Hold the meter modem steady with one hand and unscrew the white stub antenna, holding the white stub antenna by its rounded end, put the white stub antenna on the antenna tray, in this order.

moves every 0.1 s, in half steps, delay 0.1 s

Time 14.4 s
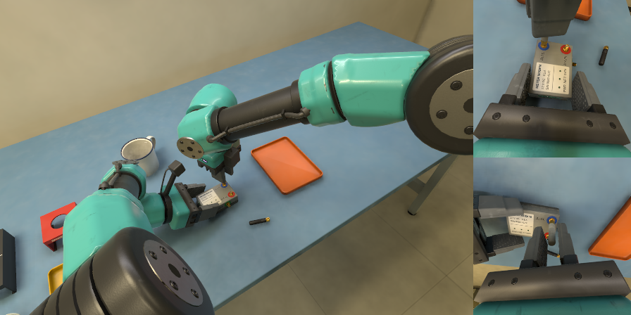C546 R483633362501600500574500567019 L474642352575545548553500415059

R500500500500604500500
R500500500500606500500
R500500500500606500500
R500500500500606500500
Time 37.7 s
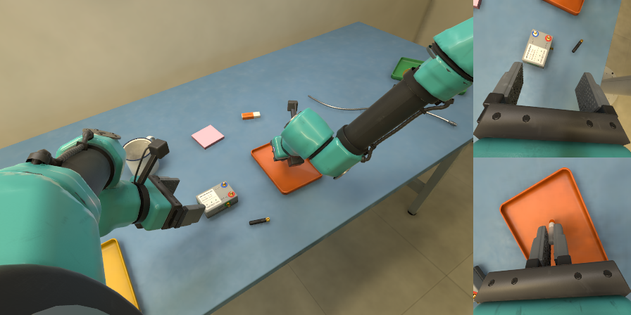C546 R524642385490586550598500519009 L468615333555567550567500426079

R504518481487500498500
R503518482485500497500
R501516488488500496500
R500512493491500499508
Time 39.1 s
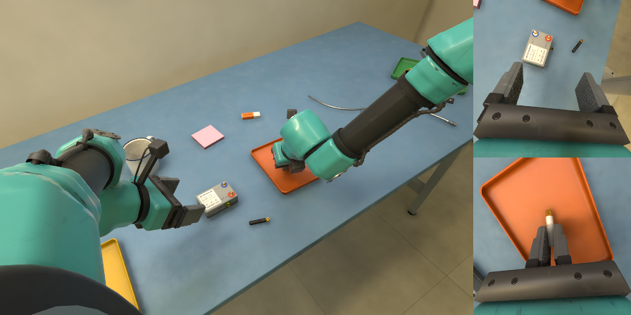C546 R525646381492591540598500519009 L468615333555567550567500426079

R501480498
R501462496500500500540
R502442484500500500533
R504432474
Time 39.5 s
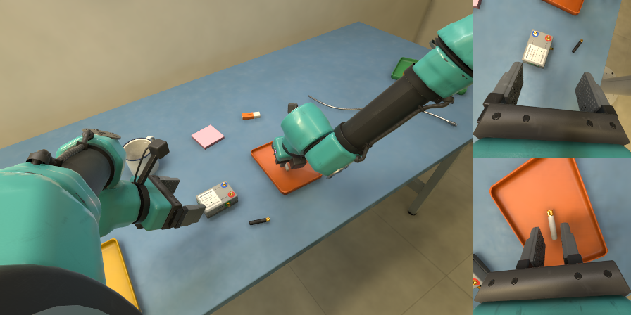C546 R525638379492591540598500519035 L468615334555567550567500426079

R506430465 L500500500
R508434459
R508448461
R506462467
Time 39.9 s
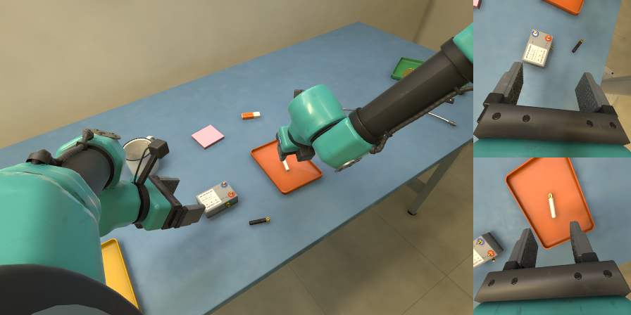C546 R527624371492591540598500519050 L468615333555567550567500426079

R503480482
R500492493
hold
hold
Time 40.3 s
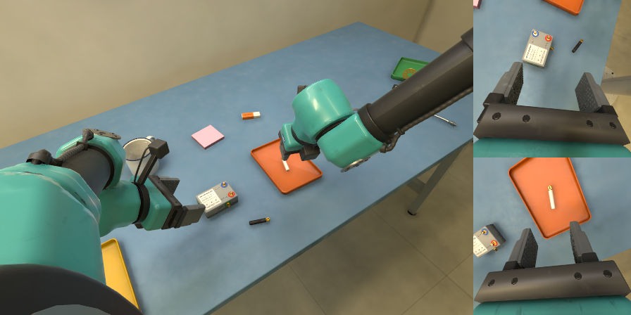C546 R528621368492591540598500519050 L468615333555567550567500426079

hold
hold
hold
hold
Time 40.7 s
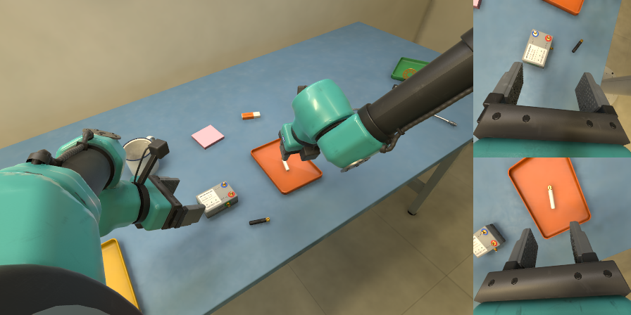C546 R528621368492591540598500519050 L468615333555567550567500426079

hold
hold
hold
hold
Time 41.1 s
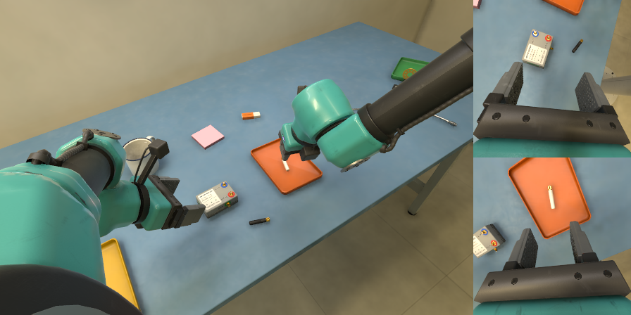C546 R528621368492591540598500519050 L468615333555567550567500426079

done
